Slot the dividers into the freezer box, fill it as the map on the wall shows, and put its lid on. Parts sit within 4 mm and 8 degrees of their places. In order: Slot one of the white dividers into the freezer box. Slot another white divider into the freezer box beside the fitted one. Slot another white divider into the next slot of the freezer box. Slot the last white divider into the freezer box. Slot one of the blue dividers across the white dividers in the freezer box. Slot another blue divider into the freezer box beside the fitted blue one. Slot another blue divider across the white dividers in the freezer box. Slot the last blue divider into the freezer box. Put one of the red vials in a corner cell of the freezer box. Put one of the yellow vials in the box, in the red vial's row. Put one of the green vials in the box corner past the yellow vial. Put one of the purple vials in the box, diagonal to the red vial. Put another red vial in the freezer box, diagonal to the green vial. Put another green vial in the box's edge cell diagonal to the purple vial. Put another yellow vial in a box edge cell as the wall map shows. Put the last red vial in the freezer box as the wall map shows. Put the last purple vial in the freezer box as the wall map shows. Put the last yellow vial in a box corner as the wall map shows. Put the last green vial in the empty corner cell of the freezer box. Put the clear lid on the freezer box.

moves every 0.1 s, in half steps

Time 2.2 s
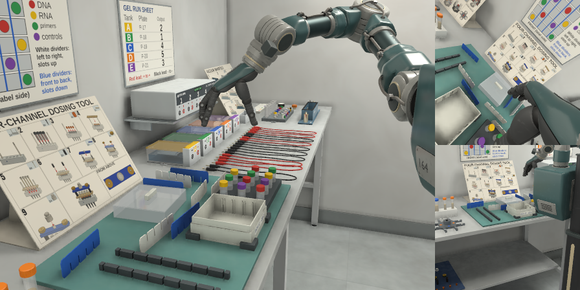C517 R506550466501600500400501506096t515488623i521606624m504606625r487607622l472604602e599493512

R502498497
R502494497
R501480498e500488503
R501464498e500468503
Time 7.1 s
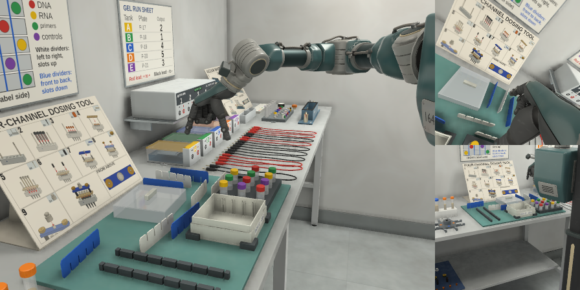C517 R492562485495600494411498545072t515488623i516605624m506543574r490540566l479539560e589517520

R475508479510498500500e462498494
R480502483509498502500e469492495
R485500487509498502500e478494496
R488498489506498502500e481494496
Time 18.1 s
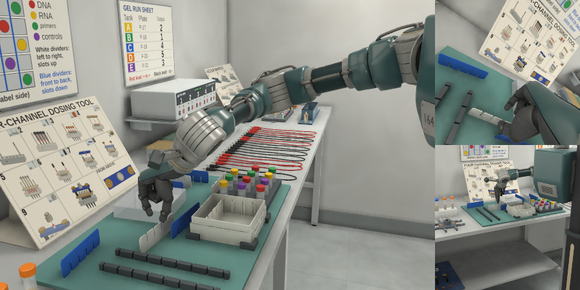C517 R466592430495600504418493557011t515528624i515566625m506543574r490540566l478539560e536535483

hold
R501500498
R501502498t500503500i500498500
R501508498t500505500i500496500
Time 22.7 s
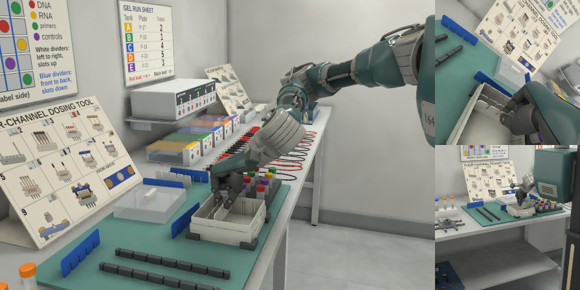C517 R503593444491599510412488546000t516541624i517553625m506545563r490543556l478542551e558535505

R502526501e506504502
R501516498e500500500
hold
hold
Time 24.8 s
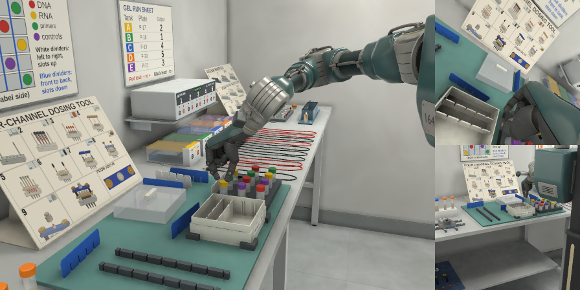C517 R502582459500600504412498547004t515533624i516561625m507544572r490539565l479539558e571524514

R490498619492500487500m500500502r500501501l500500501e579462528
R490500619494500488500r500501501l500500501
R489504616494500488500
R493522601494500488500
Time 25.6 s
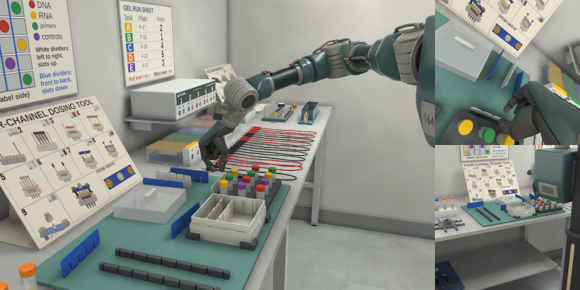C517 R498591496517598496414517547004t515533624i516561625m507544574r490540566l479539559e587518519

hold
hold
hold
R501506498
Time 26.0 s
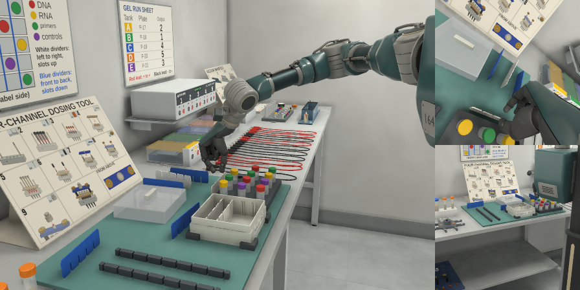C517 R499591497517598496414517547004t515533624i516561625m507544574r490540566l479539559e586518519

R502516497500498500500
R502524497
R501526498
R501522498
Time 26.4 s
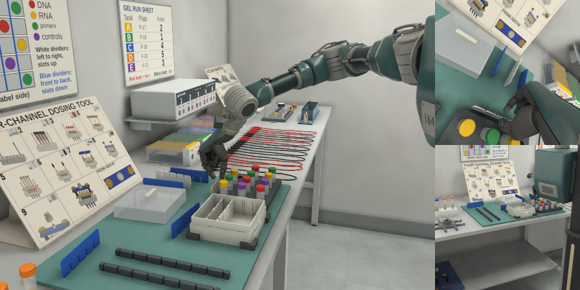C517 R499596497517598496413517546004t515533624i516561625m507544574r490540566l479539559e586519519

R502516497
R502508497
hold
R501498498
hold
Rt500502500i500499500
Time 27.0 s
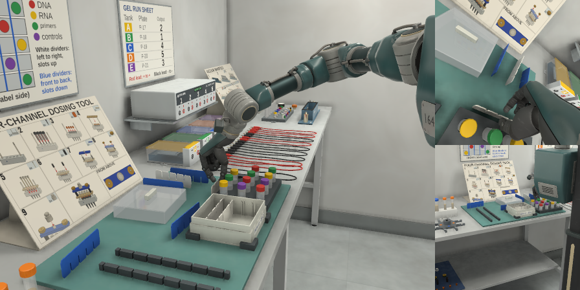C517 R499598496517598496413517546004t515533624i516561625m507544574r490540566l479539559e585520519

R498498499t500504500i500496500
R496500499
R496502499t500504500i500496500
R497502500t500503500i500496500
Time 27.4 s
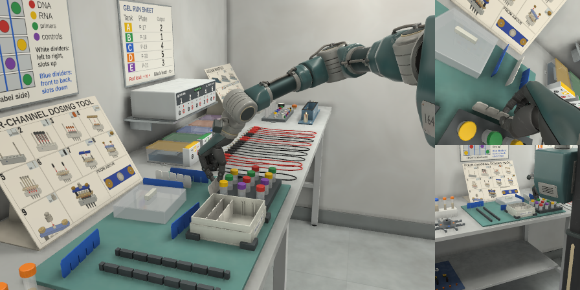C517 R498598497517598496413517546000t515537624i516557625m507544574r490540566l479539559e584520518

Rt500503500i500496500
Rt500503500i501496500
Rt500504500i501496500
Rt500502499i500497499
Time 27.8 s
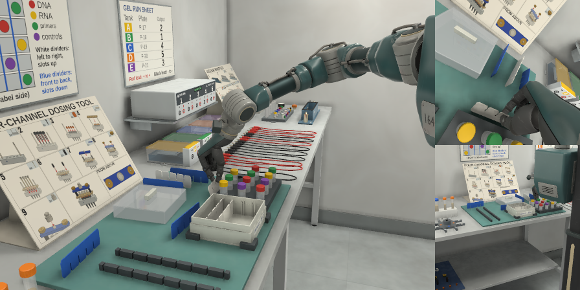C517 R497599497517598496413517546000t515540624i517554626m507544574r490540566l479539559e584520518

Rt501506498i501493497m500500498r500500498l500500499
Rt502510496i502489495m500500497r500500497l501500497
Rm500500497
Rt501511496m500500497r500500497l501501497
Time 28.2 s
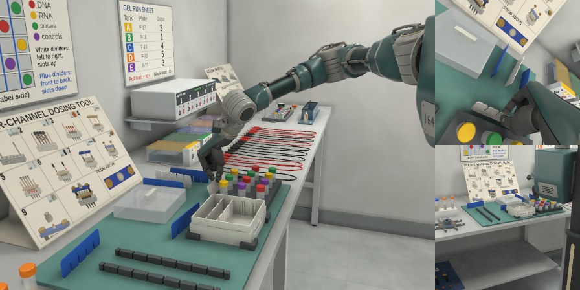C517 R497599497517598496413517546000t515541624i517553625m507544572r490540563l479539557e584520518

Rm500500497r500500497l501501497
Rm500500497
Rt501510497m500500497r500500497l500500498
R501494498
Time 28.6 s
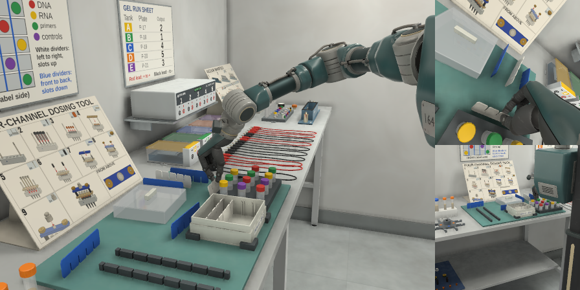C517 R498599497517598496413517546000t515541624i517553625m507544568r491540560l479540554e584520518

R502472497m500500497r500501497l500500498
R502442497
R504412488502500504500i501489496m500500497l500501498
R508400472504500508500r499501498
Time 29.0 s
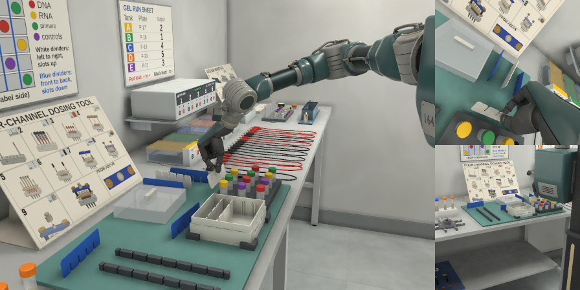C517 R498588496516599497413516547000t515541624i517553625m507544565r491541558l479540552e587518519

R516422435507500510500
R523458398509500512500t502510496m500501499r499501499l500501499
R527488376509500512500e460510490
R527498371509500512500e442516485
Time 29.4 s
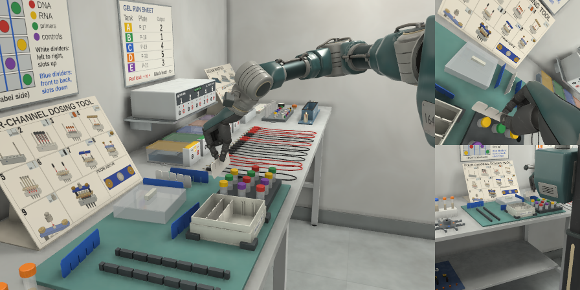C517 R501578479508600502412506547000t515541624i516553625m507545563r490542556l478541551e584518519

R527500371509500512500e425520477
R529502372511500513500e409530465
R527506379511502513500e402538458
R526514387509500512500e403544446
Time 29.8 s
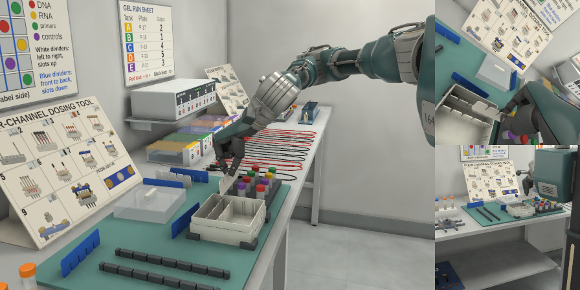C517 R507578454498600509412494548000t515541624i516553625m507545563r490542556l478542551e566524512

R519524417506500509500
R513530448504500505500
R508522476
hold
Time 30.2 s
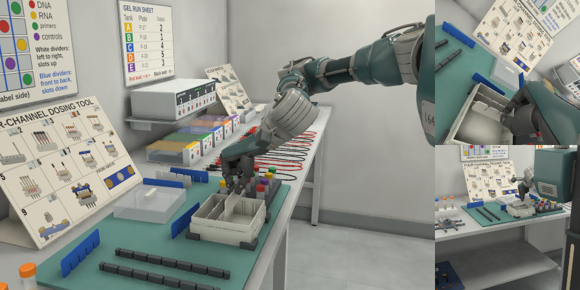C517 R509583442494599512413488548000t515541624i516553625m507545563r490542556l478542551e555531504

hold
hold
hold
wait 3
R500506500502498501500
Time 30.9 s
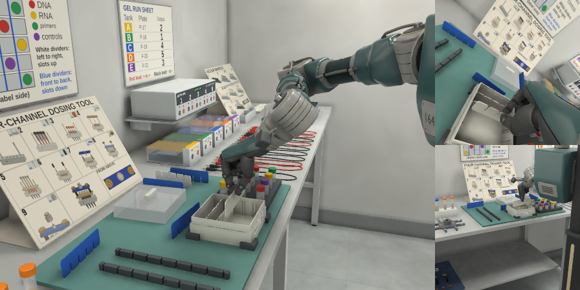C517 R509583442494599512413489547000t515541624i516553625m507545563r490542556l478542551e555531504

R500512500503494502500
R503516500
R501514498
R501514496
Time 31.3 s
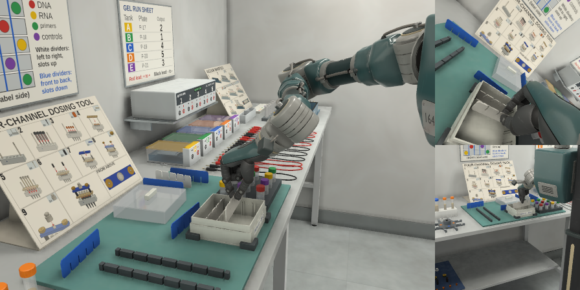C517 R509586442493599513412487545000t515541624i516553625m507545563r490542556l478542551e556532504

R499514494499500502500
R502516497
R503520500496500502500
R503528502492500504500
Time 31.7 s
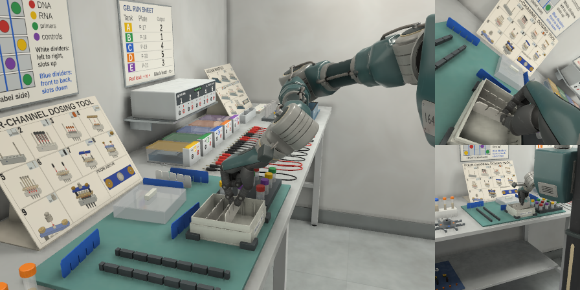C517 R509590442491599511412487545000t515541624i516553625m507545563r490542556l478542551e556534504

R504534505489500505500
R505532504
R503526500496500502500e506500505
R501516498e502500501
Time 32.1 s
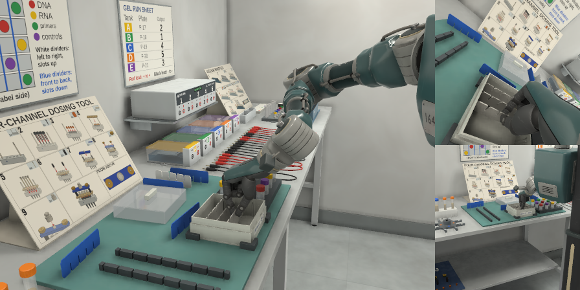C517 R509597442490599506412488546000t515540624i517552625m507545563r490542556l478542551e560535506

hold
hold
hold
R501500498t501508497i501493497r500501500
R500502497t500503499i500498499
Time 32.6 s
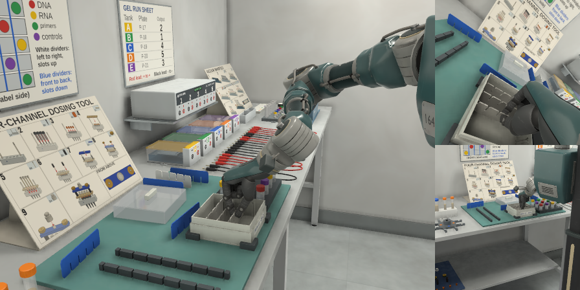C517 R509597442490599506412488546000t515540624i517552625m507545563r490542556l478542551e560535506

Rt500499500i500501500r500499500
Rt500499500i500501500r500499500
Rt501498500i500502500
Rt501498500i500503500
Rt500496500i499506500m500500502r500500501l500499501
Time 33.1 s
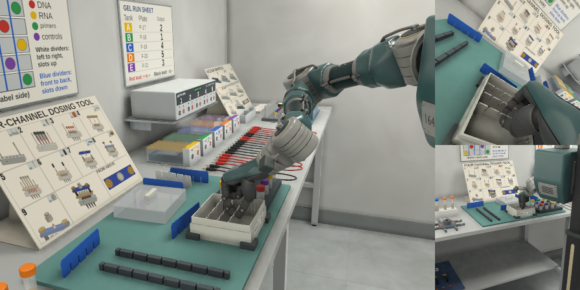C517 R509597442490599506412488546000t515537624i517554625m507545563r490542556l478542551e560536506

Rt500495500m500501504r500498503l500499503
Rt500499500i500502500m500500505r500499506l501498506
R504484498500498500500t500495500i499506500m499498507r500499504
R504458498500492500500t500495500i499506500r500500503l500499502
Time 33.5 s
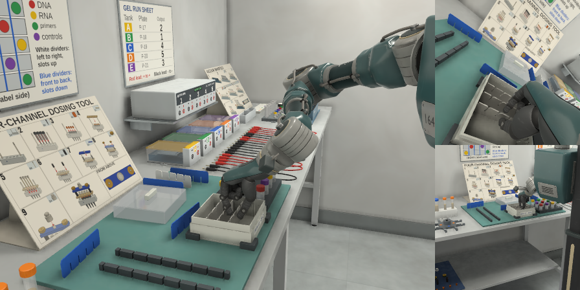C517 R509597442490599506412488546003t515534624i516559625m507545568r490540561l478540555e560535506

R493434512501480498500r500500502l500500502
R480422535501464498500m500500502r500500502
R462436562500452497500m500500502r500500502
R448466584500446497500r500500502l500500502
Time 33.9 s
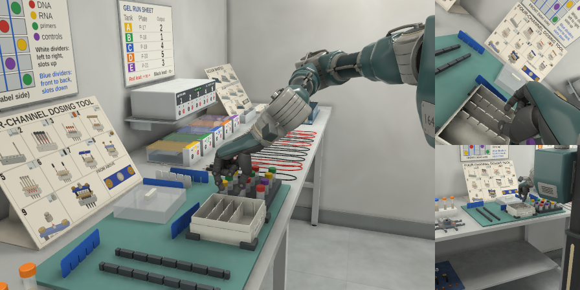C517 R505583449490599504404490524010t515529624i515565625m506544573r490540564l478539558e571524514

R438490598500446497500r500500502
R433496605498446499500r500500502
R438496598500450500500l501500501
R445496589499456502500
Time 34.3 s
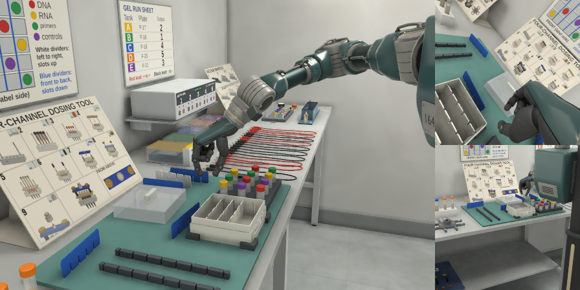C517 R492582469492600501401492487010t515529624i515565625m506543574r490540566l478539559e586517519

R449498579500460500500e499488502
R450498578500460500500e482494497
R452498576502462501500e468500494
R453500575503462500500e460508490
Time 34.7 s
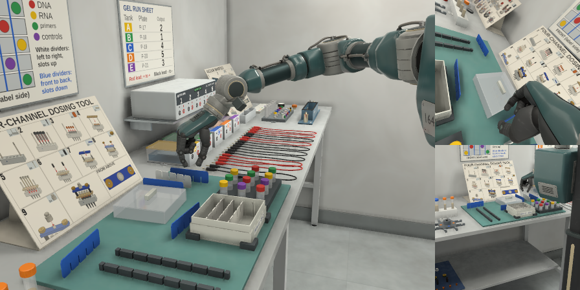C517 R481582485493600498408493460010t515529624i515565625m506543574r490540566l479539560e583516518

R450498578501458498500e443524483
R447500583501454498500e423536473
R454516573500456500500
R462530559500460500500
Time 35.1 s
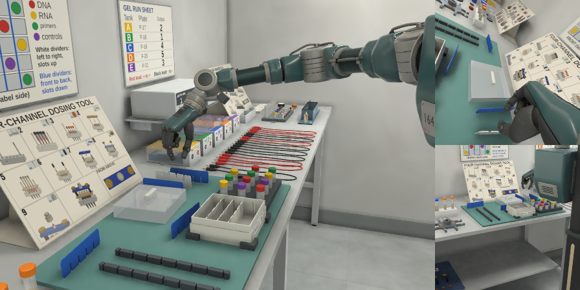C517 R470583501495600496424494435010t515529624i515565625m506543574r490540566l479539560e569522513

R471540546501466498500
R481536533503474500500
R491530518503484500500
R500516507502492501500
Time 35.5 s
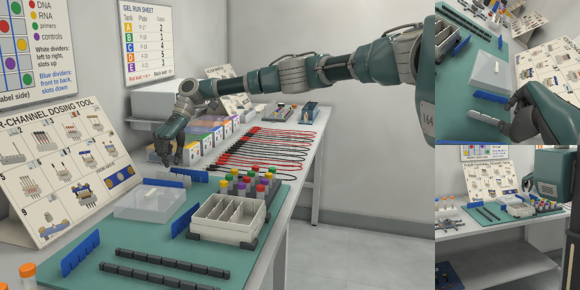C517 R465591509497600495438494421010t515529624i515565625m506543574r490540566l479539560e554527504

hold
hold
hold
hold
hold
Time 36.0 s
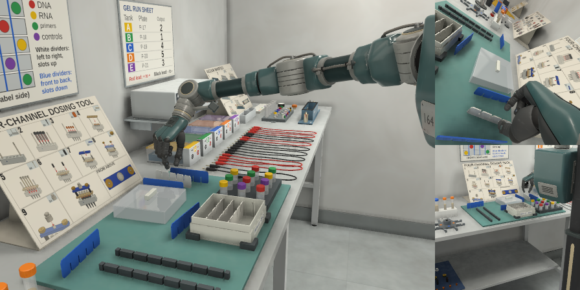C517 R465591509496600495439494421010t515529624i515565625m506543574r490540566l479539560e553528503

R505496496
hold
hold
hold
R504508495t500503500i500497500
